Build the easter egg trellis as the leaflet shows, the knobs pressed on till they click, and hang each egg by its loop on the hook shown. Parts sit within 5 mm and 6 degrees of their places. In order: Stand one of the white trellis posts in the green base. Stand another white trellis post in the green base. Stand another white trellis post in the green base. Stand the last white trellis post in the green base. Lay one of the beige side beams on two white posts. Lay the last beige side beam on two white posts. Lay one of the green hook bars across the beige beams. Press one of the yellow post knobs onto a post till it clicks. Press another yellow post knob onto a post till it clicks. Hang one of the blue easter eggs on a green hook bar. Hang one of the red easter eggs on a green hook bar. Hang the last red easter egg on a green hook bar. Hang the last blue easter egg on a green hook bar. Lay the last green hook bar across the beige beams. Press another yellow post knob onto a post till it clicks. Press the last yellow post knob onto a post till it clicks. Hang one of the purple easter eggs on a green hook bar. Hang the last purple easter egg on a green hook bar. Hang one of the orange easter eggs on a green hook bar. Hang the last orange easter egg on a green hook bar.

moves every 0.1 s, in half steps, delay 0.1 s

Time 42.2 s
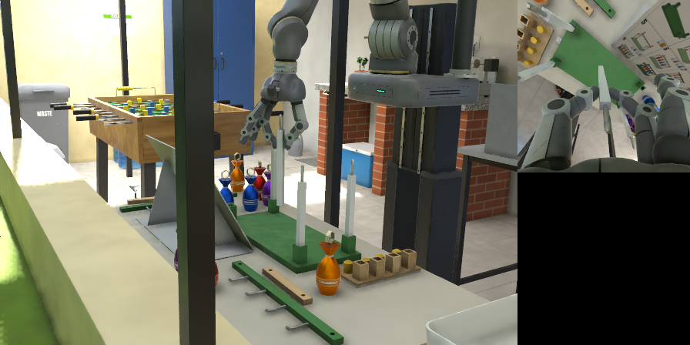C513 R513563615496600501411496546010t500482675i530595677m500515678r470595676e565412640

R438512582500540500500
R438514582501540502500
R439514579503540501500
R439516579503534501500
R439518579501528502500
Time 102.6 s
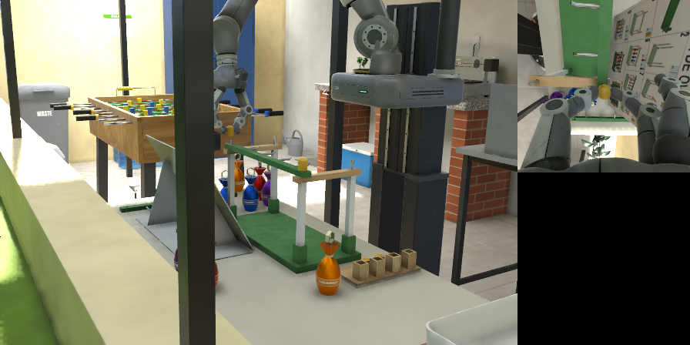C513 R480561658506598484413497451018t500479675i530594676m500520678r470595677e534414679

R503516501
R501520502
R500522500
R502522499
R500520500
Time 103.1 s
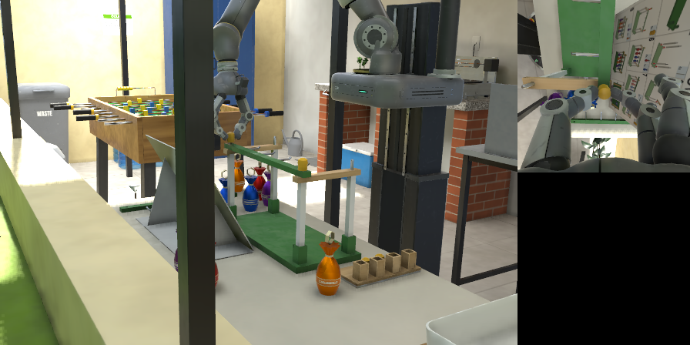C513 R480566658506598484413497451018t500479675i530594676m500520678r470595677e531416680

R500518500
R502518499t500518493m500471487
R502514499t500519492m500469486
R502500499t500521491m500467485
R502488499t500522491m500465484
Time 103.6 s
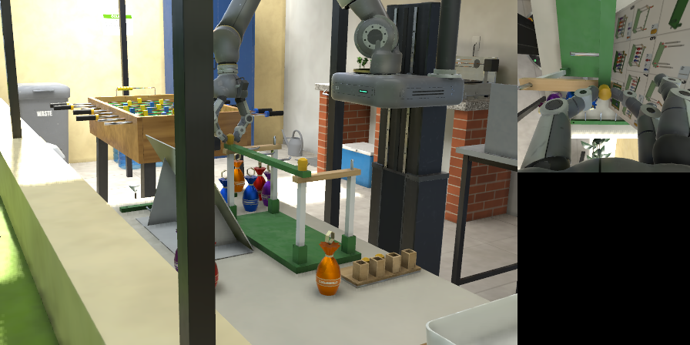C513 R480567658505599484413497451017t500480675i530594676m500521677r470595677e530417680

R502488499
Rm500466484
hold
Rt500521491m500468485
hold
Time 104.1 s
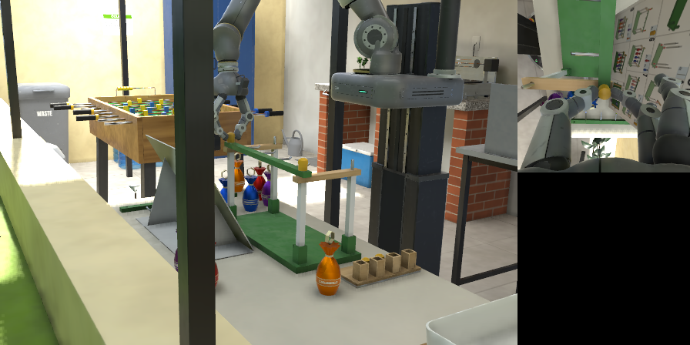C513 R480566658506598484413497451017t500480675i530594676m500521677r470595677e531416680

Rt500520491m500469486
R500502500
R498506501
R498506501
Rt500520492m500470487
R502500499
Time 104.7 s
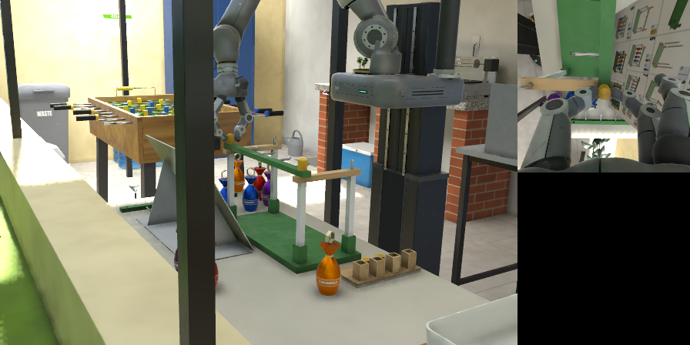C513 R480567658506598484413497451017t500480675i530594676m500521677r470595677e530417680

hold
Rt500519492
hold
Rt500486499i500511495m500508499r500499499
Rt500488498i500515492m500506498r500488504
Ri500515492r500484506
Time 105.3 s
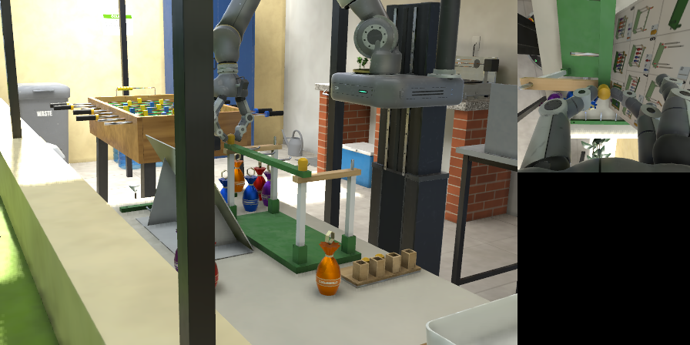C513 R480567658505598484413497451023t500475675i530600674m500522677r470593677e530417680

Rt500487500i500514491m500510501r500484505
Rt500494502i500514490m500508502r500484504
Rt500497502i500512491m500505502r500484504
Rt500501501i500508494r500484503
Ri500506496r500484502
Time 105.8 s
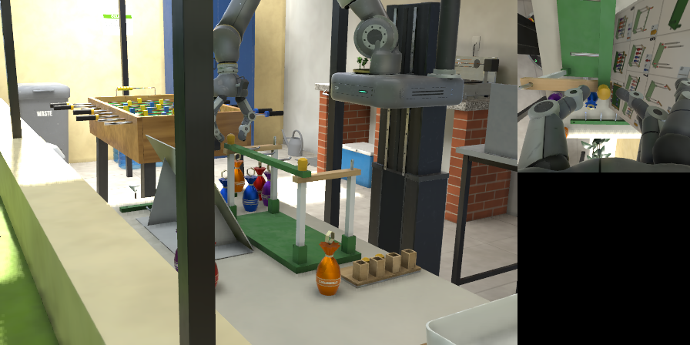C513 R480567658506598484413497451045t500464675i530621660m500533678r470568684e530417680

Ri500504496r500484501
Ri500502498r500484501
Ri500503497r500484500
Rr500484499
Rr500484499
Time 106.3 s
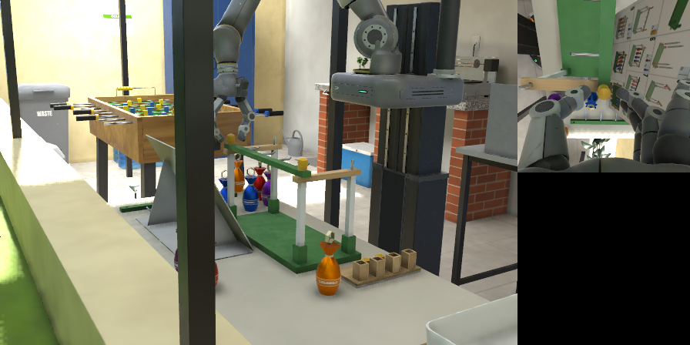C513 R480567658506598484413497451044t500465675i530624657m500533678r470543686e530417680

R500492500i500503497r500484498
R500478500r500484497
R500464500r500484496
R500456500r500485496
R497454511r500485495
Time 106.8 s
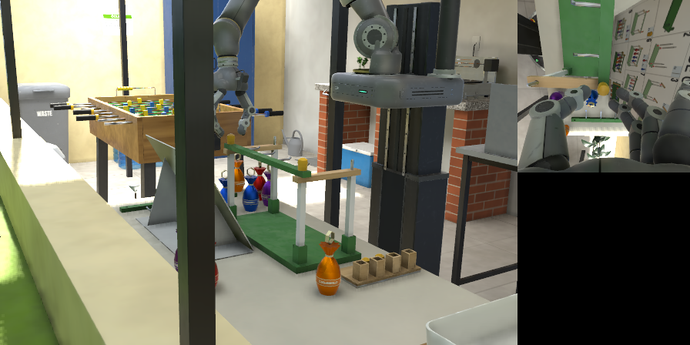C513 R480561658505599484413497451044t500465675i530626656m500533678r470519682e534415679

R494456526502502499500r500485494
R490466544503504501500r500486494
R488482557505504504500r500486493
R488504561505504504500r500486493
R487524560505506504500r500487492
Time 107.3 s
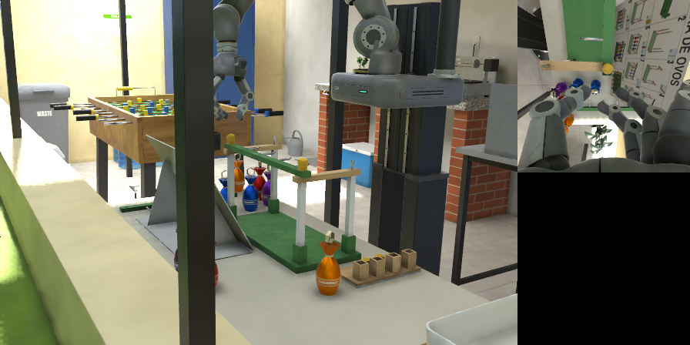C513 R478553668503599486412496454044t500465675i530626656m500533678r470497673e541410680

R488538552505506504500r500489492
R492548543506504503500r500492494
R494556535507506505500r500494494
R495560528506506506500r500496495
R496562523506506506500r500497496
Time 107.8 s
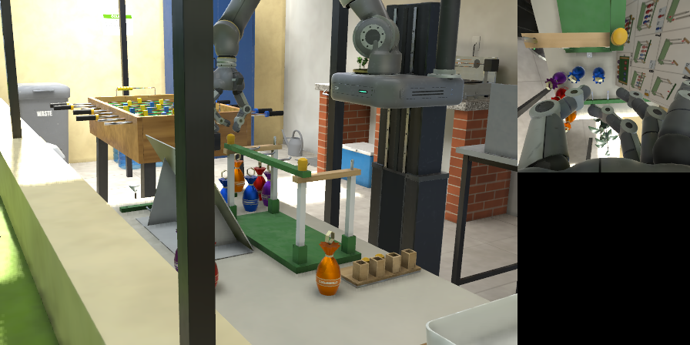C513 R475565681498600491409495458044t500465675i530626656m500533678r470482662e534415685

R497562520507506505500r500498496
R499562514507504505500r500498496
R499562510506504506500r500498496
R500556509505504504500r500498496
R499546507r500498496
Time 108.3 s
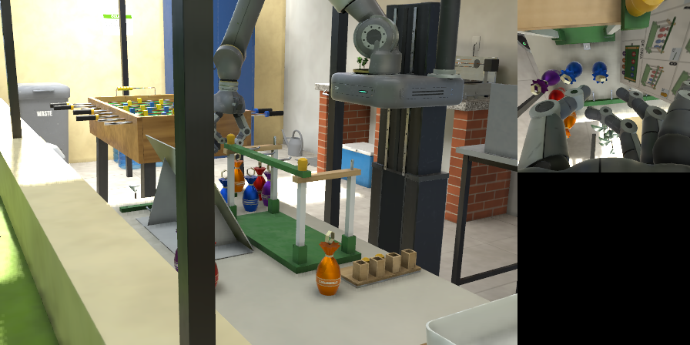C513 R474583686494600496408493462044t500465675i530626656m500533678r470479656e522424686

R499536503r500498496
R500526500501500502500r500499496
R500514500r500499496
Rr500499496
Rr500499495
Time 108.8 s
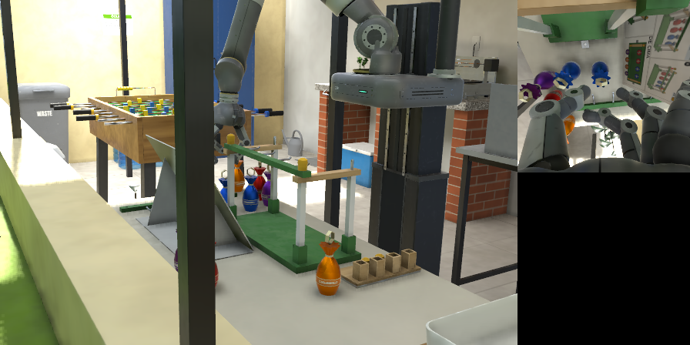C513 R474591687493600497408493463044t500465675i530626656m500533678r470476649e516430686

Rr500499495
Rr500499495
R500514500r500499495
R500538500r500499495
R500550500r500499495
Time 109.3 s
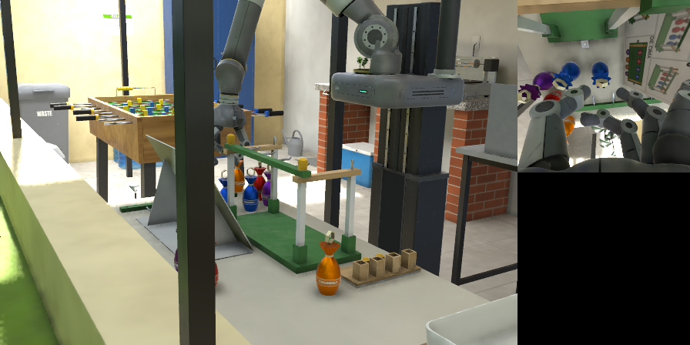C513 R474593687493600497408492463044t500465675i530626656m500533678r470474641e515431686

R500550500r500499495
R500534500r500499495
R502514499r500500495
Rr500500495
Rr500500495
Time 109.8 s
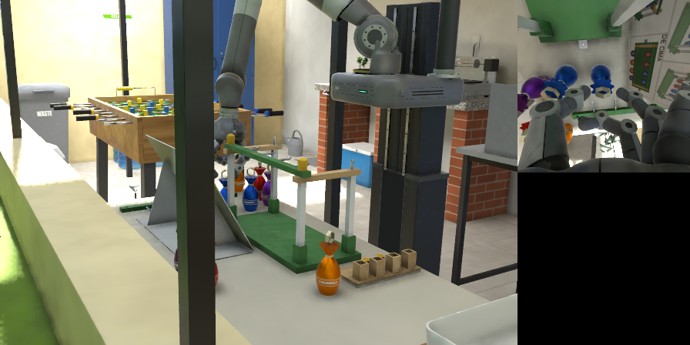C513 R474602687493600497407493463044t500465675i530626656m500533678r470473633e509439687

Rr500500495
R500500500t500511501m500494502r500500495
Rr500500495
Rt500509500m500493501r500501495
Rm500490500r500501496
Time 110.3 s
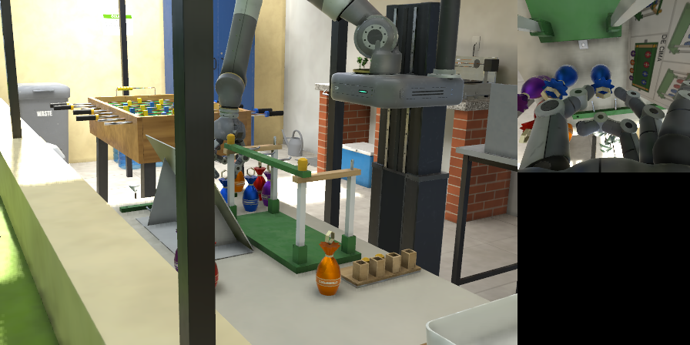C513 R474602687493600497408492463032t500473676i530626656m500528680r470473625e509439687

Rm500490499r500501496
Rm500490499r500501496
Rm500489498
Rt500502500m500487497
Rt500503499m500486495
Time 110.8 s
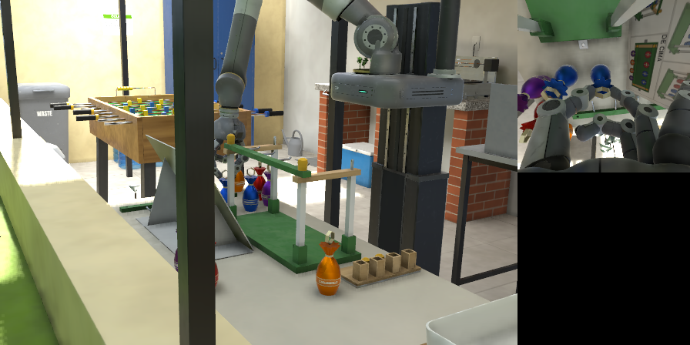C513 R474602687493600497408492463022t500473676i530626656m500519680r470475619e509439687

Rt500506499m500485495
Rt500508498
Rt500511497m500486495
hold
R500488500
R498466501
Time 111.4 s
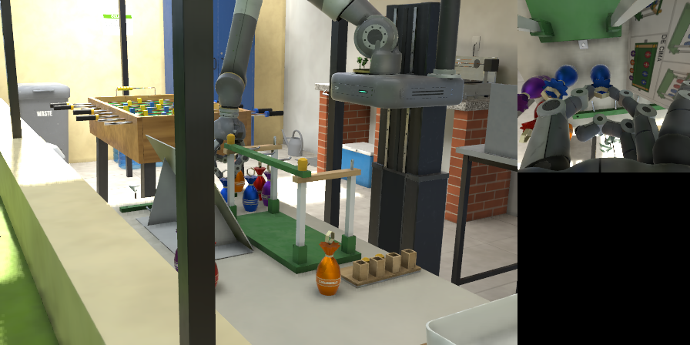C513 R474602687493600497408493463020t500473677i530626656m500517680r470475619e509439687

R495438503500498500500
R488412507500492500500
R480398513500486500500
R477396517500480500500
R481396515500474500500
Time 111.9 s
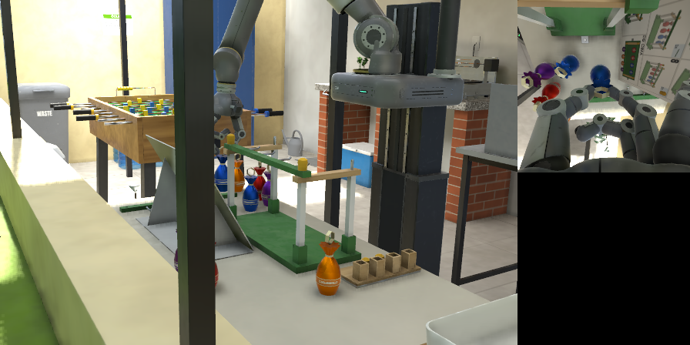C513 R471580689493600497411492456020t500473677i530626656m500517680r470475619e521426687

R490392508499466498500
R504392500499462498500
R516394491499462498500
R526396486499460498500
R531398481499460498500
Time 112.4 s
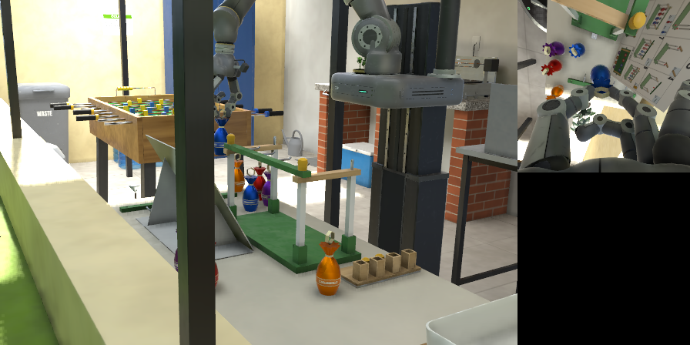C513 R472551689494600494430492429020t500473677i530626656m500517680r470475619e542412687

R534400479499460498500
R539402476499460498500
R542404472501460497500
R545406471501462497500
R551410468499462498500
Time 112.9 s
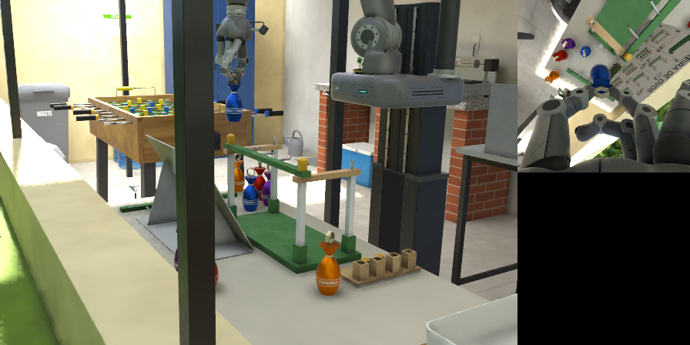C513 R482523682496600493462492408020t500473677i530626656m500517680r470475619e565402676

R555414463498460496500
R563426456498460496500
R571446450499460498500
R571486450499460498500
R561536453500462496500
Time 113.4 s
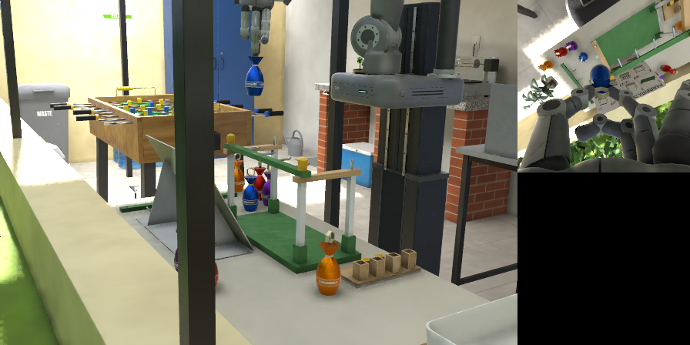C513 R500504671498600492499492400020t500473677i530626656m500517680r470475619e589400660

R545574462500462496500
R529594470499460498500
R519602476497462499500
R514604481497468499500
R507606484500472500500
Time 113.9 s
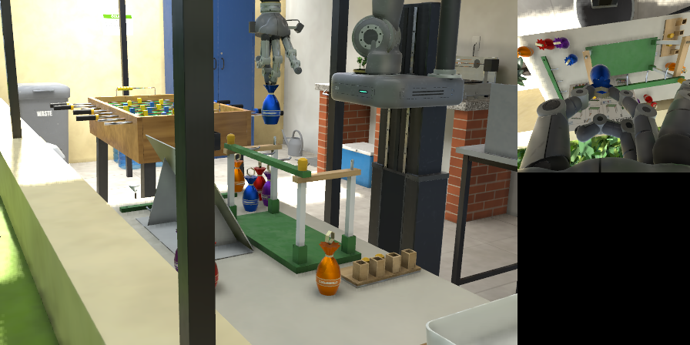C513 R510528661503600492535492407020t500473677i530626656m500517680r470475619e588400661

R505606484501478502500
R500604484499486503500
R499604485e386526551
R492602486499498503500e381536545
R487596484
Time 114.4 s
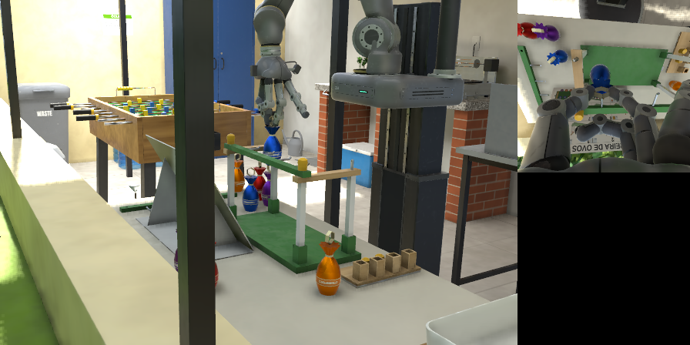C513 R511557657505600493548491413020t500473677i530626656m500517680r470475619e560403673

R484576484
R483552486
R487528493
R495510498
hold
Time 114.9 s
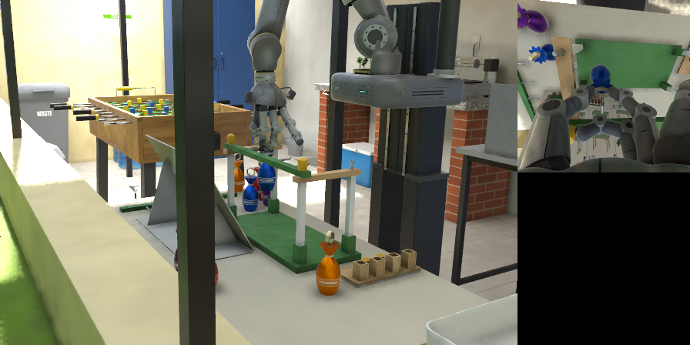C513 R507573654504600493549492413020t500473677i530626656m500517680r470475619e537412676

hold
hold
R488498491
R476496481
R470498478
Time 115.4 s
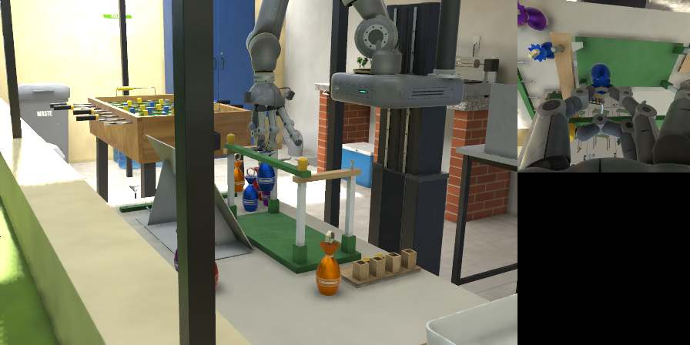C513 R505573653504600493548492413020t500473677i530626656m500517680r470475619e537413675

R468500479
R470504482
R474508487
R484512493
R494514497
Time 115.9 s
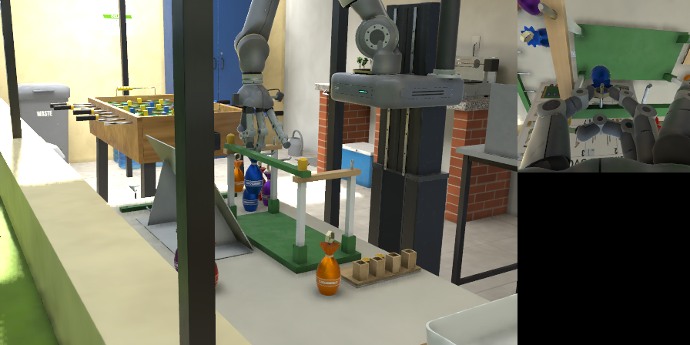C513 R497574648504600493548492413020t500473677i530626656m500517680r470475619e532415673

R500508500
hold
hold
Rt500485499m500507499
Rt500486499
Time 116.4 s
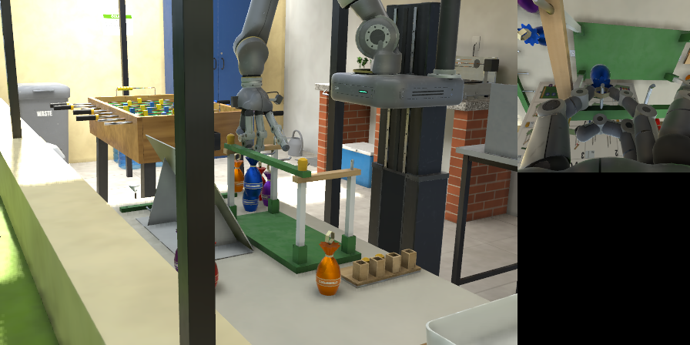C513 R497576648504600493549492413021t500473677i530626656m500517680r470475619e530417673

R500500500t500486499m500507499
Rm500509500
Rt500501500m500510500
Rt500505500
Rt500508500m500504500
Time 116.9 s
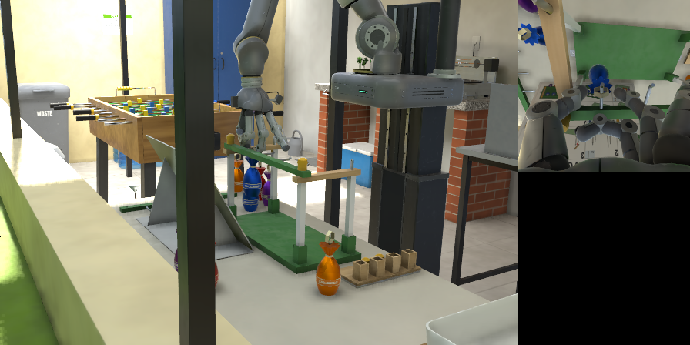C513 R497576648504600493549492413046t500460676i530626656m500530679r470475619e530417673

Rt500505500
hold
hold
R500478500
R498456501
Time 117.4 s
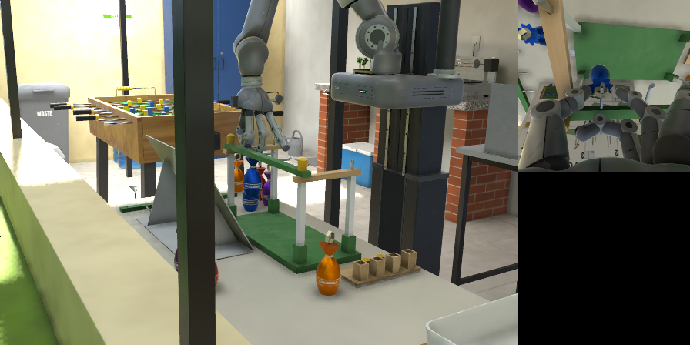C513 R497575648504600493549492413043t500466676i530626656m500532679r470475619e530417673

R500440509
R502432520499502498500
R503434546499504498500
R503444576499508498500t500499500
R504462594499510498500
